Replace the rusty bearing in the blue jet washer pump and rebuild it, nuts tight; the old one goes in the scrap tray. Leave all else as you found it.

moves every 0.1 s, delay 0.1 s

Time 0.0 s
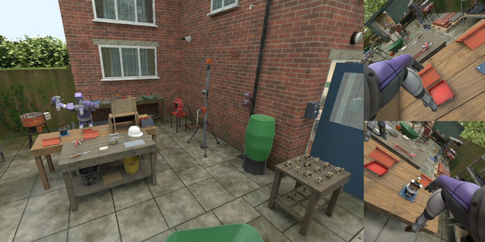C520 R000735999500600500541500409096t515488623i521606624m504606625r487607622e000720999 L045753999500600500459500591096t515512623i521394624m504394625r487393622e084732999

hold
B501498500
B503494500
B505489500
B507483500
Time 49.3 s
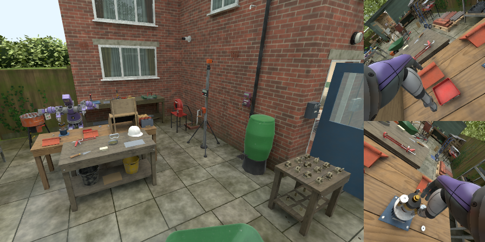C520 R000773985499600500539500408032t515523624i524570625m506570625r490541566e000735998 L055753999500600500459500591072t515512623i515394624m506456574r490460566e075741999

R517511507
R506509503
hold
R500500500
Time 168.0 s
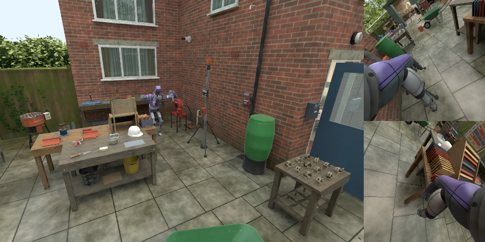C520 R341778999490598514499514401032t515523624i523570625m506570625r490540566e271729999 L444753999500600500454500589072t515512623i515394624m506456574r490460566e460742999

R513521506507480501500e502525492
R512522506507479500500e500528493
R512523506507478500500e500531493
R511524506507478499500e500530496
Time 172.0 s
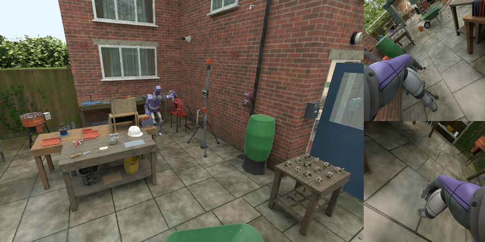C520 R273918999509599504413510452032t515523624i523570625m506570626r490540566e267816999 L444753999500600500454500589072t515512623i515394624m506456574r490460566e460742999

R492502510500502502500
R497501503
hold
hold
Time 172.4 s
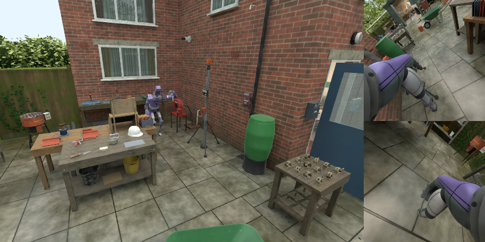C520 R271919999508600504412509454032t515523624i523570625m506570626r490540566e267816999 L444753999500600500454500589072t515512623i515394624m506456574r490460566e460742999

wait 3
R501500499
hold
R501500499
hold
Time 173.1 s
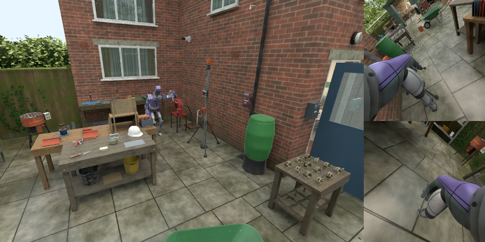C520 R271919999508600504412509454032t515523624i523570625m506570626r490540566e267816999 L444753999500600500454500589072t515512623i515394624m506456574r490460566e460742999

hold
hold
B501500500
B505500500
B510500500
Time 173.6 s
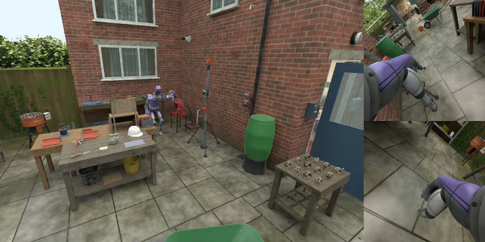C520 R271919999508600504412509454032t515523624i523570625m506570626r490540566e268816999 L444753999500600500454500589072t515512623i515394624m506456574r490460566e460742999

B516500500
B521500500
B526500500
B531501500
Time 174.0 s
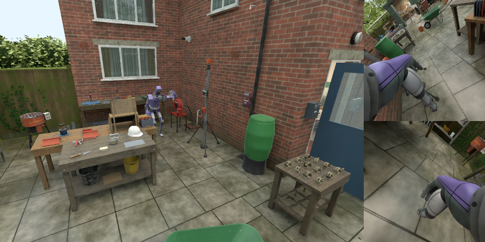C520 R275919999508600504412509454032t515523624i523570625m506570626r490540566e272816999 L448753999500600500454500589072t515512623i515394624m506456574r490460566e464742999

B535501500
B541501500
B546500500
B549500500
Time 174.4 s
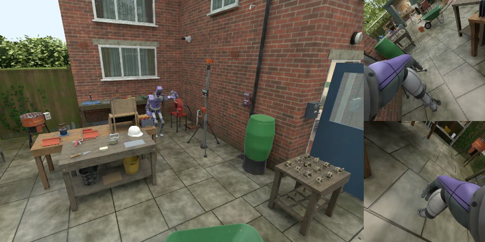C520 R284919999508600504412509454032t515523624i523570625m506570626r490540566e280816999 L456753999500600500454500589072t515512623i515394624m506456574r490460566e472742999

B553500500
B557501500
B560501500
B564501501
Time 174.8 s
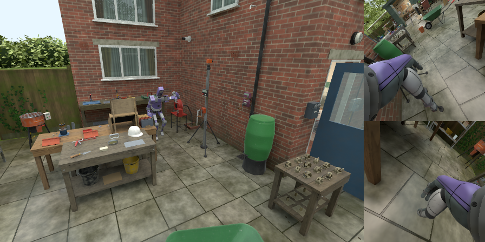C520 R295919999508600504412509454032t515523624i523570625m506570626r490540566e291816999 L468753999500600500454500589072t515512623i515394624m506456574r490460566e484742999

B566501501
B569501500
B571501500
B572501500
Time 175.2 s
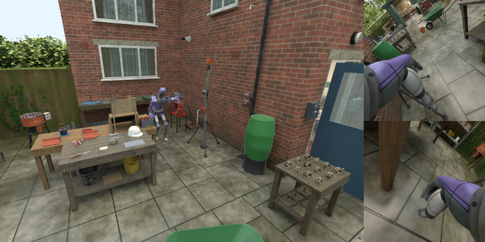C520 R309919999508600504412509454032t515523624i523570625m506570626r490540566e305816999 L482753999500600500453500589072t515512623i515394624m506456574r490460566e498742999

B572501500
B574500500
B576500500
B577501500
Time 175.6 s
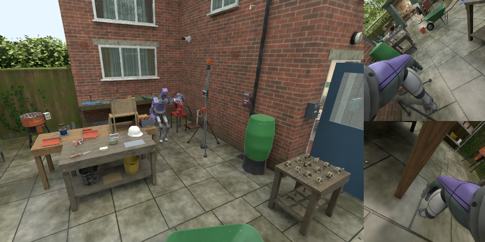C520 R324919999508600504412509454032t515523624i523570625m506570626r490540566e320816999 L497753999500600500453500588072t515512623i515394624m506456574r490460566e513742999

B576501500
B574501500
B573501501
B572501501
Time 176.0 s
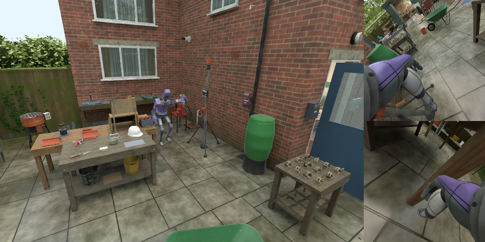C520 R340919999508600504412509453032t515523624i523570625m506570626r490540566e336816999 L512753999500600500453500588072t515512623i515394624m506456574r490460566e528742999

B570501500
B569501500
B567501500
B564501500
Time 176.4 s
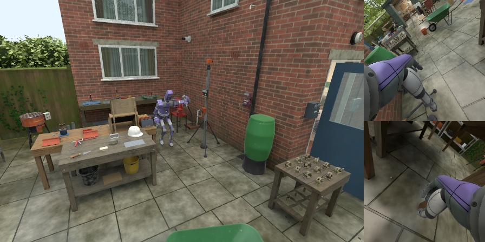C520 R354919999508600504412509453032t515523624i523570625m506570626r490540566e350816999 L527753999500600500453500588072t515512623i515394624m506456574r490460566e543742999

B559500500
B557500500
B554501500
B549501500
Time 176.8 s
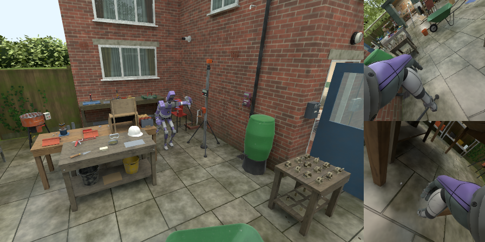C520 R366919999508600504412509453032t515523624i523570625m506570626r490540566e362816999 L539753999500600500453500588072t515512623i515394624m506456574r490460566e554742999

B545500500
B540500500
B536501500
B531501500
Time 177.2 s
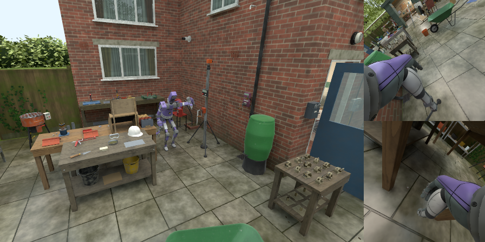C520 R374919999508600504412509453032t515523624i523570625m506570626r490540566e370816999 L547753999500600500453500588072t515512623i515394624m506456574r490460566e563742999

B526500500
B521500500
B516500500
B510500500
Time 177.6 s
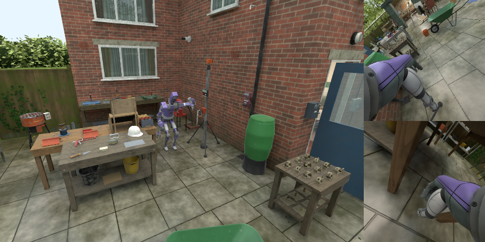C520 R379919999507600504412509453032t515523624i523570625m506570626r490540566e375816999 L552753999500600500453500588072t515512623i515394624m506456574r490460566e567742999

B505500500
hold
hold
hold
